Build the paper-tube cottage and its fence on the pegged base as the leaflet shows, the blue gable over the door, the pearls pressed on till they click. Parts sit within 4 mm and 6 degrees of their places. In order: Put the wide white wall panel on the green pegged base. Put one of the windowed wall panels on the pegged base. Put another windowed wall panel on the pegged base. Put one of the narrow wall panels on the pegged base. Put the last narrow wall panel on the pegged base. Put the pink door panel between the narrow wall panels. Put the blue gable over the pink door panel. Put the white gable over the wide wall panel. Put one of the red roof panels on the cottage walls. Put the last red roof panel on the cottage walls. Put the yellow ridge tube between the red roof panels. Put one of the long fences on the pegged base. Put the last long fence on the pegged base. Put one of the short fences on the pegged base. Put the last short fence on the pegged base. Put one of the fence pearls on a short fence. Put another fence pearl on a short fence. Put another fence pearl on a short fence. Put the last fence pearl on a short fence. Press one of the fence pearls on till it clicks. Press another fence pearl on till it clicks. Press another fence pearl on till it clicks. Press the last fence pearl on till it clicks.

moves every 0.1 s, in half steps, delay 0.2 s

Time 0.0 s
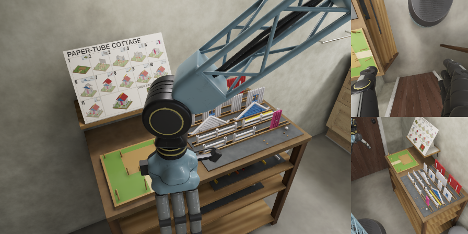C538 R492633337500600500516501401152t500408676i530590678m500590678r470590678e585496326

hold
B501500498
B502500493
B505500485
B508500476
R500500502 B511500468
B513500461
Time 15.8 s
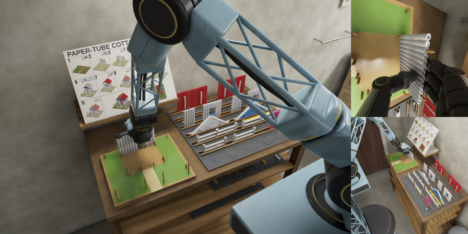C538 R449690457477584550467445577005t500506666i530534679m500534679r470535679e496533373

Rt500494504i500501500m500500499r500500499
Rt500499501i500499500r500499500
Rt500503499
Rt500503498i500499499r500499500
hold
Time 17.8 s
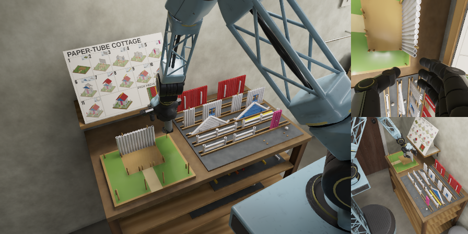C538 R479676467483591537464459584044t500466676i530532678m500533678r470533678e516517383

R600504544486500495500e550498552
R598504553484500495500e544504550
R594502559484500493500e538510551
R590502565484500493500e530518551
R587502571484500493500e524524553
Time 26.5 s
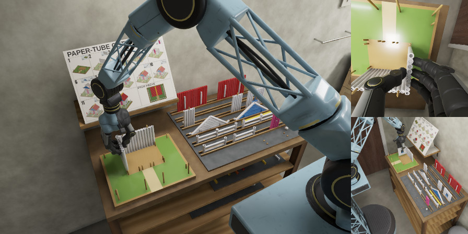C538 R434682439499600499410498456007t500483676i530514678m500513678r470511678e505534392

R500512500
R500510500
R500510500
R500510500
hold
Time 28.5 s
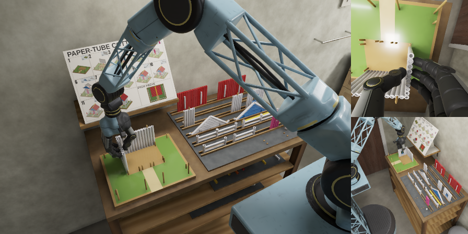C538 R434686439499600499410498456011t500481676i530516678m500514678r470513678e503536393

Rt500496500
Rr500504500
hold
R502496500
R502474500
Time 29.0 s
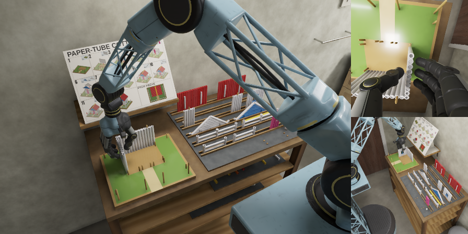C538 R434686439499600499410498456025t500475676i530523678m500523678r470522678e503536393

R506448502
R522440511500502500500
R547454524500504500500
R573474539500508500500
R592490547498510500500
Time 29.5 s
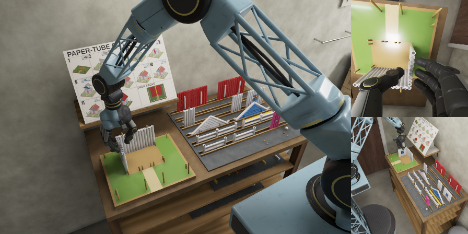C538 R437677440498600500410498457025t500475676i530523678m500523678r470523678e507531392

R602498550498510500500
R602500554500510500500
R602500552500510498500e545480522
R602498550500510498500e543482522
R602500552500510498500e547484524
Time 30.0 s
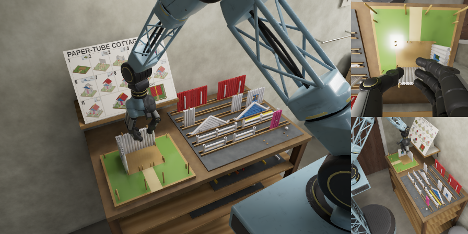C538 R461675452498600500406498465025t500475676i530523678m500523678r470523678e520523398

R604500554500510500500e549486528
R602500554500512500500
R602498552500514500500
R600500554500518500500
R600500558500520498500
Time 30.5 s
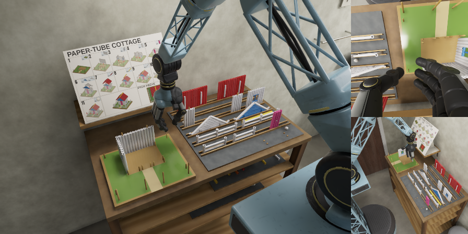C538 R487675466498600500404498474025t500475676i530523678m500523678r470523678e532519404

R598500559500522498500
R598500561500524498500
R598500561500526500500e537504527
R598500563500528500500
R596500563500530500500
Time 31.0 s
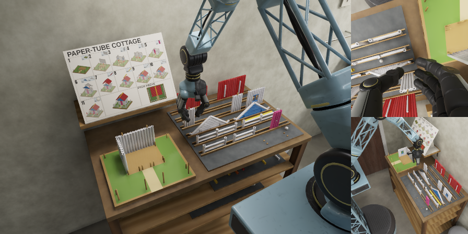C538 R512675480499600500400499493025t500475676i530523678m500523678r470523678e544518412

R594500563500534500500
R594500567500536498500
R594500567500538498500
R592500567500538500500
R594502567500540500500
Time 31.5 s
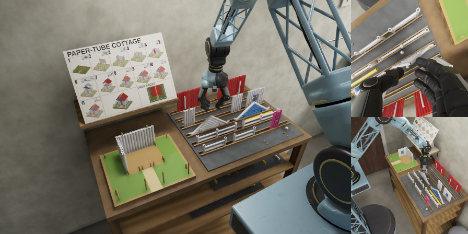C538 R537675497498600500402499521025t500475676i530523678m500523678r470523678e554521419

R592500567502540500500e521526531
R590500567502540498500
R590500567502540498500
R592500567500540498500
R594502569500540500500
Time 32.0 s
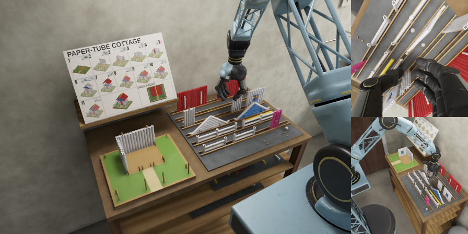C538 R558675512498600500414499551025t500475676i530523678m500523678r470523678e561527428

R592500567500540500500
R594500567502540500500
R592500567502540500500
R588500565502538498500
R580502559500534498500
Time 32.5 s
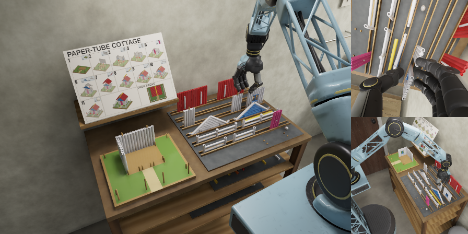C538 R584675531499600500440499580025t500475676i530523678m500523678r470523678e569537437

R558512542500524500500e521542525
R533520523502514500500e509532520
R512516508502506500500
R502506502
hold
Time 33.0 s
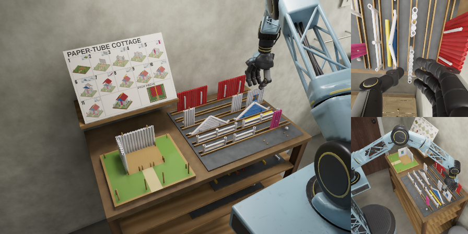C538 R599678542499600500460500591025t500475676i530523678m500523678r470523678e576548445

R500500500
R500502500
R500520502
R500542504502500498500
R498554504
R498550500
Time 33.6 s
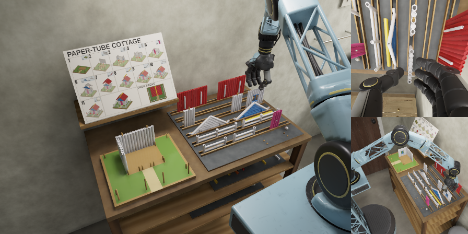C538 R600679542499600501460499591025t500475676i530523678m500523678r470523678e576550446

R500530500
hold
R500500500
hold
hold
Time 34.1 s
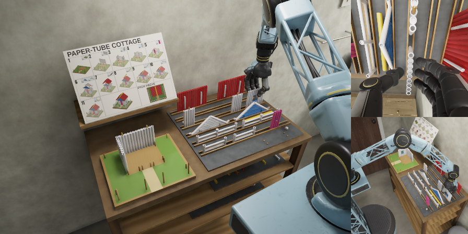C538 R599689543500600501460499591025t500475676i530523678m500523678r470523678e576555449

hold
Rt500503500i500496500m500497500r500497500
Rt500505500i500494500m500495500r500495500
Rt500505500m500495500r500495500
Rt500505500i500494500m500495500r500495500
Rt500505500i500494500m500495500r500495500
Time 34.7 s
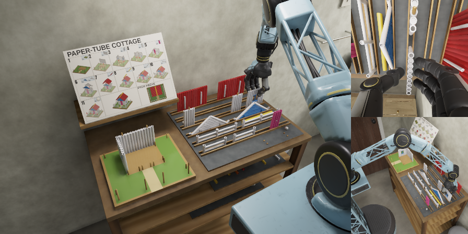C538 R599689543500600502460499591021t500477676i530520678m500521678r470521678e576555449

Rt500505500i500494500m500495500r500495500
Rt500505500i500494500m500495500r500495500
Rt500499500i500499500m500494500r500499500
Rt500503499i500498499m500499499r500498499
Rt500508497i500495498m500497498r500496498
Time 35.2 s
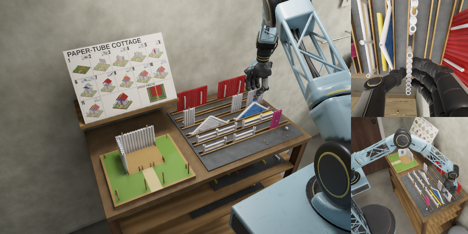C538 R599689543500600502460499591009t500482676i530513679m500514678r470514679e576555449

Rt500514494i500493497m500496497r500494497
Rt500515494i500492497m500494498r500493498
R500488498m500493498r500493498
R498464498
R490444486500494500500r500493497
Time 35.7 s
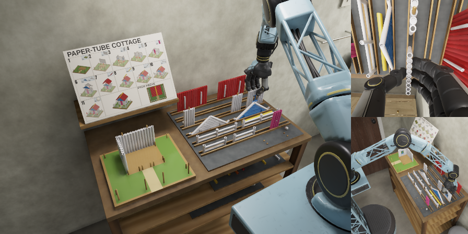C538 R599689543500600502460499591007t500483676i530512678m500513678r470513678e576555449

R471444465498484500500
R452454444498474500500
R435464428500468500500
R427470419500464500500e464426445
R425472413498462500500
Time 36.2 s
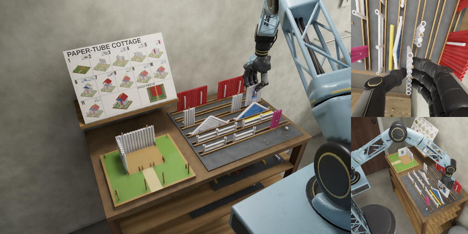C538 R594678536500600501451499587007t500483676i530512678m500513678r470513678e574544443

R423472413498462500500
R427470415498462500500
R429470414498462500500
R425472415498462500500
R425474415498462500500
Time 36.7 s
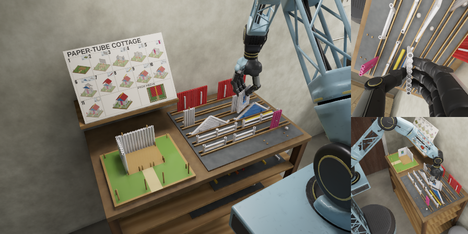C538 R574670513499600502423498564007t500483676i530512678m500513678r470513678e567525428

R423474417498462500500
R421476419498462500500
R415480423498464500500
R413484425498466500500e470470451
R409490429500466500500
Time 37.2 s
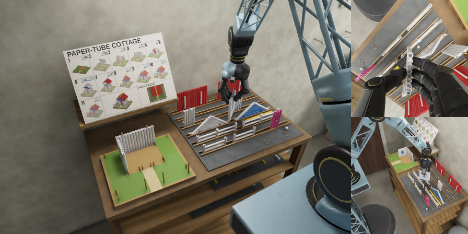C538 R554664492499600501406499535006t500483676i530512678m500513678r470513678e563512413

R406494433500466500500
R404500437498468500500
R400504442498468500500
R398510448498470500500
R396514452498472500500
